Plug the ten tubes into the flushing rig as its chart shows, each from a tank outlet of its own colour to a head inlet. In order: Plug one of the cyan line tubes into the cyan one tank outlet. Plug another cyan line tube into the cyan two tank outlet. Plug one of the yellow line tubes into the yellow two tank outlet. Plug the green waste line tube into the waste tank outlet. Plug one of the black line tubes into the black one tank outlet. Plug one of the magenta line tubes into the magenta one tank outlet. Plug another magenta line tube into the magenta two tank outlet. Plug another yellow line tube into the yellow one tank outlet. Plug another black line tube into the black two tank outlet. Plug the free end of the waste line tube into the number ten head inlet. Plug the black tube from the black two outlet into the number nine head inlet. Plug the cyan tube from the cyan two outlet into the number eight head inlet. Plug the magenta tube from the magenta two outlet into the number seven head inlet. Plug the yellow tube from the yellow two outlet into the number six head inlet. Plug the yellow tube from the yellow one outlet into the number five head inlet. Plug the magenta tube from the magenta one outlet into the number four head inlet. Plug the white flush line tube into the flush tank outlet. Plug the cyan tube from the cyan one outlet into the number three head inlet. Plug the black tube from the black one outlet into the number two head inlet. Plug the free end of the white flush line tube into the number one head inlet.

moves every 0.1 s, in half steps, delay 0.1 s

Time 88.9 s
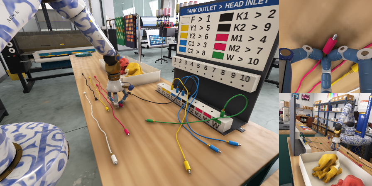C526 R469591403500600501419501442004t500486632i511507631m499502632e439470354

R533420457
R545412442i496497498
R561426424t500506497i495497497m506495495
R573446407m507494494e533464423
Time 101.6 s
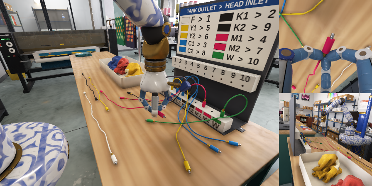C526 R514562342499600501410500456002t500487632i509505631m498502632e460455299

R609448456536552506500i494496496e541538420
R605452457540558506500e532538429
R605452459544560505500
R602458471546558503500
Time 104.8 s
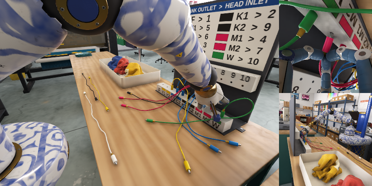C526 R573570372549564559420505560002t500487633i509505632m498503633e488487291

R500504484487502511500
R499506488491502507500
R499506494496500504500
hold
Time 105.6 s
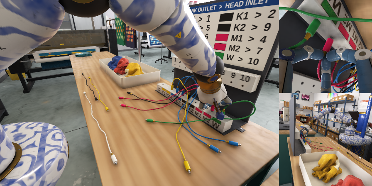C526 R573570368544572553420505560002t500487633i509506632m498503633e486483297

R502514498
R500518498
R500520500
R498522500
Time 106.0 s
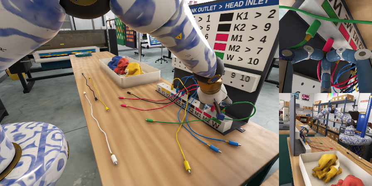C526 R573571368545572553420506560002t500487633i508506631m497503633e486484297

R500524500
R500522500
hold
hold
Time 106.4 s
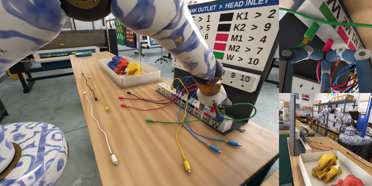C526 R573572368545572552420506560002t500487633i508506631m497503633e486484297

R500508502m509494493
R500500502t500504497i498498498m504497496
R500492500t500498498i504501500m494503499
R496484496t500494500i508504501m487507500
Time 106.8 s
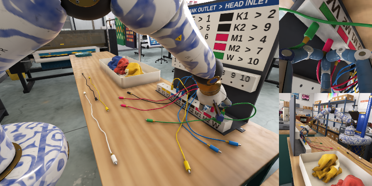C526 R573572368545573552420506560002t500487633i508505631m497503632e486484297

R489472489t500493500i508504501m485507500
R476464477m489506501
R447458468494492501500m495502501
R417454469488484503500m499501501
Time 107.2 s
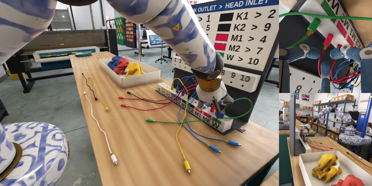C526 R570566365545573552420505560022t500480633i516509632m484509632e483479294

R390464474481476504500t500501500
R379478487477470506500t500501500m501500500
R374494510475466505500
R376506531475466505500
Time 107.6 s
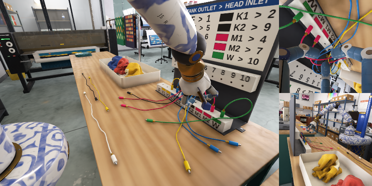C526 R549559360535579550412510546024t500480633i517510632m483510633e471464290

R378514545475468505500
R380516551475468505500
R380514551475468505500e457472562
R378516551475468505500e457478564
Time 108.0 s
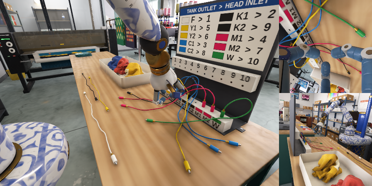C526 R522561368523588542404514522024t500480633i517510632m483510633e461455298

R378516553475466505500e459484560
R380516551475468505500
R380514551475468505500
R380514551475468505500
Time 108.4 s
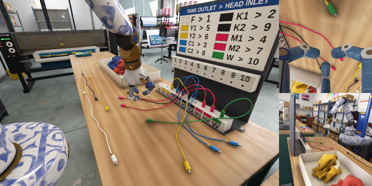C526 R496565379511595529401513496024t500480633i517510632m483510633e452451311

R379514553475468503500
R382518551477468504500
R390528548477468506500
R401540543477470506500
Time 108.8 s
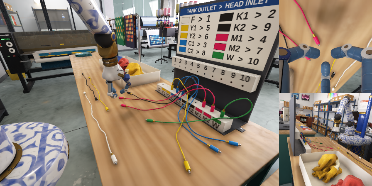C526 R470568389504599514405508471024t500480633i517510632m483510633e446452323

R430546533484476502500
R458542518490484501500
R481526506494492501500
hold
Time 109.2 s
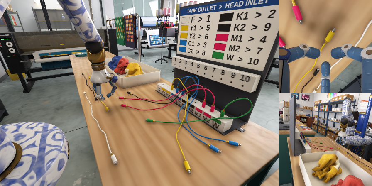C526 R454577396501600501411501454024t500480633i517510632m483510633e446458336

hold
hold
R502522496502502500500
R505544492
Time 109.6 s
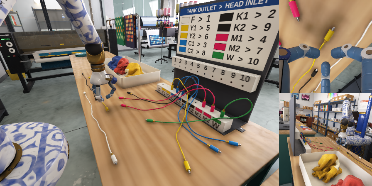C526 R454578396500600500412500453024t500480633i517510632m483510633e447459337

R505552492500502502500
R503548494
R502538498
R500524498
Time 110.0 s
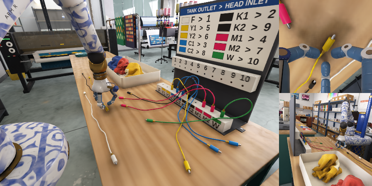C526 R454588395499600500411499454024t500480633i517510632m483510633e450464341

R500510500
hold
R500502500
hold
Rt500502500i498499500m502498500
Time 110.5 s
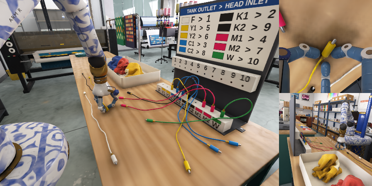C526 R454592394499600500411500454023t500480632i517510632m483510632e450465343

Rt500504500i496498500m504497500
Rt500504500
Rt500504500i496498500m504498500
Rt500499500i500500501m504498500
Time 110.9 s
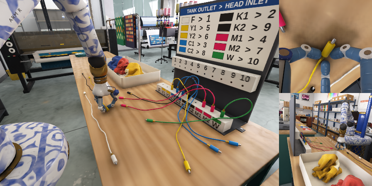C526 R454592394500600500411500454017t500484632i515508632m486508632e450465343

Rm504498500
Rm504498500
Rm504498500
Rm504498500
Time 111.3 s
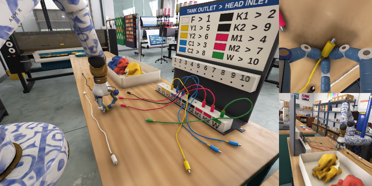C526 R454592394500600500411500454013t500483632i514508632m491506632e450465343

Rm504498500
Rm502499500
Rt500503499i497498498m502499498
Rt500505498i493496497m504497496
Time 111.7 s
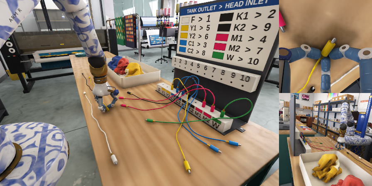C526 R454592394499600500411500454010t500483632i514508632m495504632e450465343

Rt500507497i492495495m506496494
Ri493496496
Rt500506497m506496496
hold
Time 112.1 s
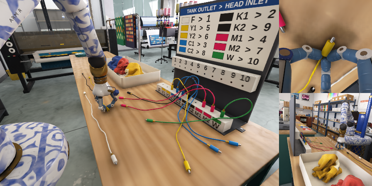C526 R454592394499600500411500454005t500485632i509506630m496503630e450466343

hold
hold
R504470498
R511438495
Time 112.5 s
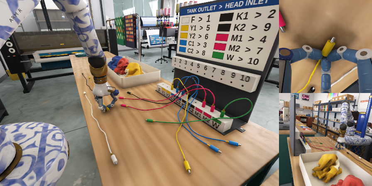C526 R454592394499600500411500454004t500485632i509506631m497503631e450466343

R521408488500502498500e481452450
R534394486502504498500e476448439
R553392478502506500500
R568398471504506500500
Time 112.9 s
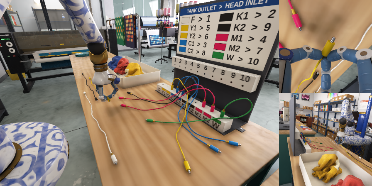C526 R459574393501600502410501456004t500486632i510506631m497503631e447456332

R578404470504508498500
R581410475506512497500
R589432500517526492500
R593462528527542489500
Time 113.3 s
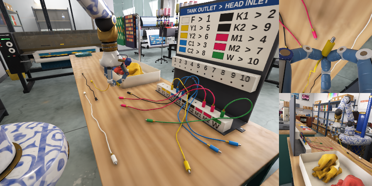C526 R475553387502600506408504462004t500486632i510506631m497503631e444449319

R589492552534550486500
R585510566538556484500
R583516571540558482500
R579518571540558480500
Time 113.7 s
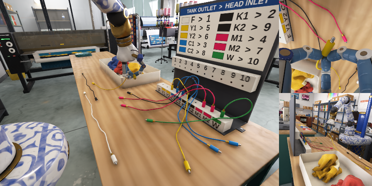C526 R494550397517595525402518498004t500486632i510506631m497503631e446451320

R579518573542558480500
R579520573542558480500
R581520573540558482500
R580520575540558482500
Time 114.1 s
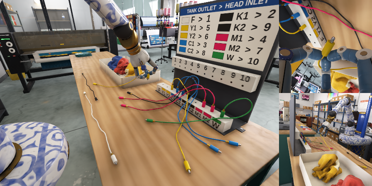C526 R512554412542583538414523545004t500486632i510506631m497503631e445457334

R580518575540558480500
R578518575541558478500
R577530569534550480500
R570544558528538483500
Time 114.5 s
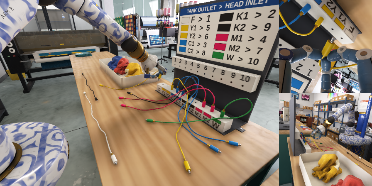C526 R531558427566566535443514581004t500486632i510506631m497503631e435475360

R558548541517522488500e502620555
R537538526e515578526
R519520512e511538509
Re502512504
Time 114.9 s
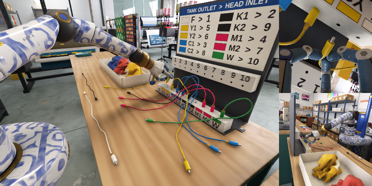C526 R543566436577557530460506591004t500486632i510506631m497503631e436498372

hold
R500500500
hold
R502506500498498500500
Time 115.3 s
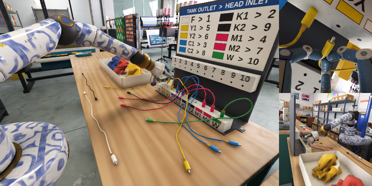C526 R544567437577556530460506591004t500486632i510506631m497503631e436499372

R502512498
R502516498498498498500
R502516500
R500514500
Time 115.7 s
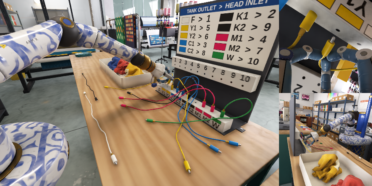C526 R545569437577556531458508591004t500486632i510506631m497503631e437501373

R500512498
R498512498
R498510500500500502500
R498504498497500506500
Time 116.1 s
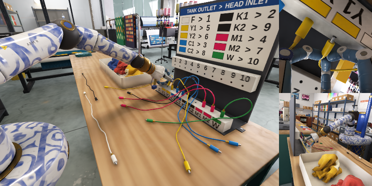C526 R544572437577555531458508590004t500486632i509506631m497503631e436503373

R495500493497500510500
R491498489494500513500
R487496487494500515500
R487496487494500517500
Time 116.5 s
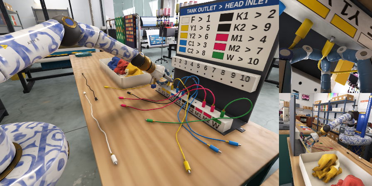C526 R543572436574561529458508590004t500486632i509506631m496503631e439499371

R485496486494500517500
R487500489494500517500
R487502491494500515500
hold
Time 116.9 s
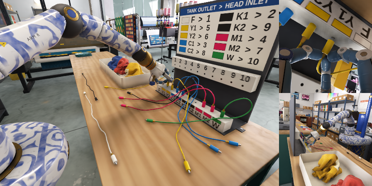C526 R541571433567570526457507590004t500485632i509508631m498503630e444493367

hold
hold
R498504500
hold
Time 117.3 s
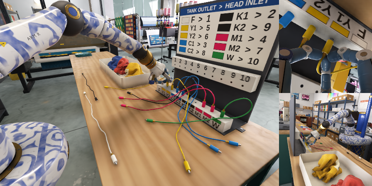C526 R540571433564572525457507590004t500485632i509508631m498502630e446492366

R498508500
R498512500
R498518500
R498520500
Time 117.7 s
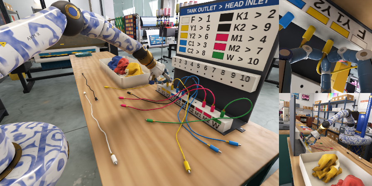C526 R540571433564572525457507590004t500485632i509508631m498502630e446492366

R498522502
R498524502
R500520502
R498518500
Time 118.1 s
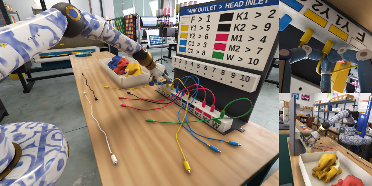C526 R540573433564572525457507590004t500485631i508508630m498502630e446493366

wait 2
R500510500t500506498i497495497m503497498
R500500500t500502500i501498500m496501501
R500492500500500502500t500497501i507501502m488506503
R496484498t500495501i509502502m486507503
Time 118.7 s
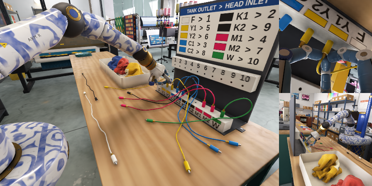C526 R540573433564573525457507590005t500485632i508508631m497503630e446492366

R487472494i509502502m487507502
R473466491498498500500m490506501
R447458486490490499500i501501500m492504501
R422452481480480498500m497501501e439432485
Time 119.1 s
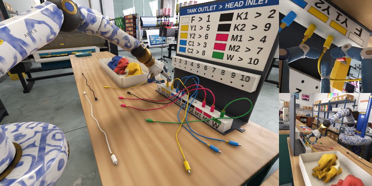C526 R537568432564573525456507590024t500480633i518510633m483510632e443487365

R401460481466468496500m502499500
R389474484454456495500
R383488487448450496500
R380498489450448499500
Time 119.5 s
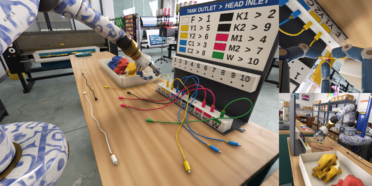C526 R517560428560576523438527573026t500480633i517510633m481511633e430473360

R374508490452446501500m501499500
R374516492453448503500
R372520492457450507500
R374520492462454514500
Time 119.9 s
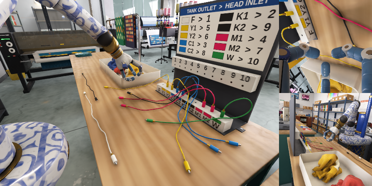C526 R491561426553583517417546531025t500480633i517510633m483510633e422465355

R374520492466454518500
R374520492469456523500
R376520492473460529500e505496492
R376522490474460533500
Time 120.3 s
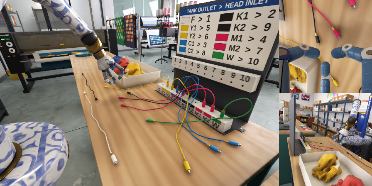C526 R464565424538592511408539491024t500480633i517510633m483510633e420462352

R384532493480462538500
R400544495483464540500
R430548496486472535500
R458542497491482525500
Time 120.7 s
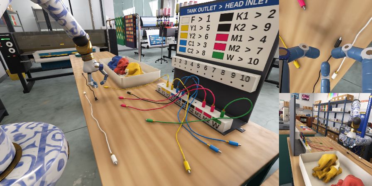C526 R439573422512599504409512461024t500480633i517510633m483510633e424463353

R480526500496490516500
R494508499
hold
hold
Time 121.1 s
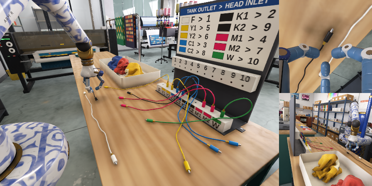C526 R433578422500600500412500453024t500480633i517510633m483510633e428467356

R502524500
R502546502
R502556502
R500550500
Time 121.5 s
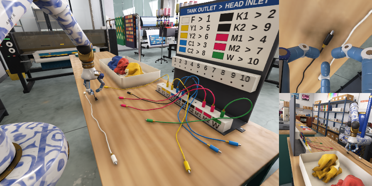C526 R433583422500600500412500453024t500480633i517510633m483510633e429470358

R500538498
R500526500
hold
hold
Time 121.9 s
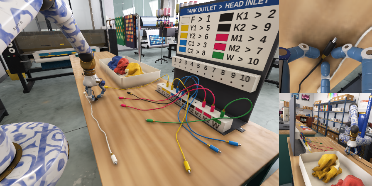C526 R433592422500600500412500453024t500480633i517510632m483510633e430474361

R502504498t500502500i498499500m502499500
R502504496t500504500i496497500m504498500
Rt500504500
R502502498t500504501i497498501m504498501
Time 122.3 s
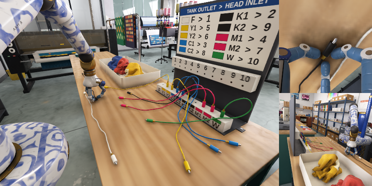C526 R433592422500600500412500453020t500482632i515509632m485509632e430474361

Rt500503501i497498501m504498501
Rt500498500i501500500m504498500
Ri501500500m504497500
Rt500498500m504497500
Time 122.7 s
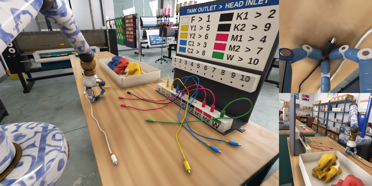C526 R433592421500600500412500453013t500485633i513508633m489506633e430474361

Rm504498501
Rm504498501
Rm504498500
Rm504498500
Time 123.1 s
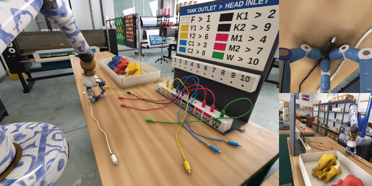C526 R433592422500600500412500453010t500483632i513508632m494504632e430474361

Rm504497500
Rm504497500
Rt500503499i497498499m502499498
Rt500506498i494496497m504497496
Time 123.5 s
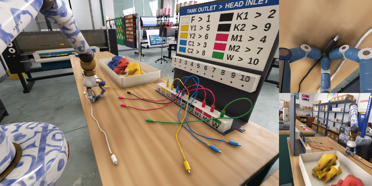C526 R433592422500600500412500453007t500483632i513508632m498501632e430474361

Rt500507497i492495495m506496494
Rt500506497
Rt500506497i494496496
Rt500504499i497498499m504497497
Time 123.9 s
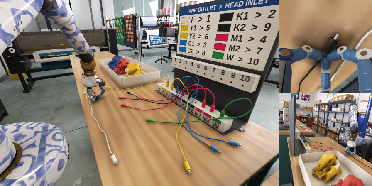C526 R433592421500600500412500453002t500486631i510506631m499501631e430474361

R500498496t500504498i496498498m505496496
R510478483t500505498i495497497m506496495
R522452464m506496496
R534426443500502500500t500504498i496497498m505496496
